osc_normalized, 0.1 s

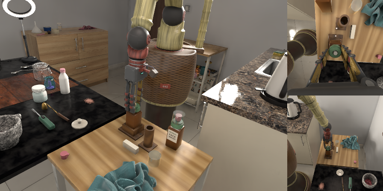R 523 -137 140, 1 0 -100, 88 -48 1, 46. Base. Camera 1220 -60 553, -89 -5 -46, -10 99 8

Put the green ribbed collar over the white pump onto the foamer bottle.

[0.001, 0.001, -0.002, -0.002, 0.001, -0.356, 0.45, 0.000, 0.000, 0.000]
